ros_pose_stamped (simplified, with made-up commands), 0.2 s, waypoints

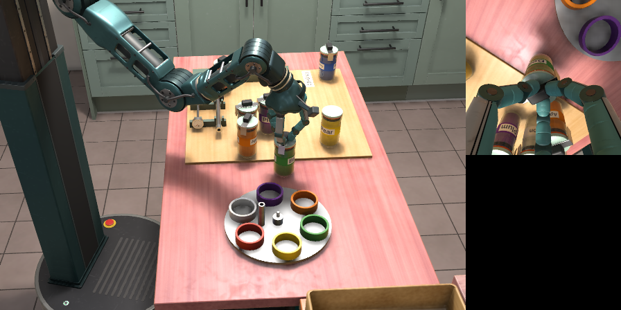R 619 -104 118, 1 0 -100, -93 -37 -1, 11, tips 0 -14 151, 10 6 149, -13 8 151. Base. Camera 757 -1255 962, -18 77 -61, 98 22 -2
pose: {position: {x: 0.6193, y: -0.1043, z: 0.1178}, orientation: {x: -0.827, y: 0.562, z: -0.005, w: 0.005}}
gripper: {position: 0.0107}
thumb: {thumb_x: 0.0000, thumb_y: -0.0143, thumb_z: 0.1506}
index: {index_x: 0.0098, index_y: 0.0057, index_z: 0.1487}
middle: {middle_x: -0.0133, middle_y: 0.0077, middle_z: 0.1506}
base: {forward: 0.0000, left: 0.0000, turn_left: 0.000}

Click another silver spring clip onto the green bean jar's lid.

pose: {position: {x: 0.6192, y: -0.1029, z: 0.1168}, orientation: {x: -0.827, y: 0.563, z: 0.003, w: 0.001}}
gripper: {position: 0.0211}
thumb: {thumb_x: 0.0000, thumb_y: 0.0127, thumb_z: 0.1328}
index: {index_x: -0.0194, index_y: -0.0109, index_z: 0.1241}
middle: {middle_x: 0.0197, middle_y: -0.0113, middle_z: 0.1227}
base: {forward: -0.0001, left: 0.0000, turn_left: 0.000}
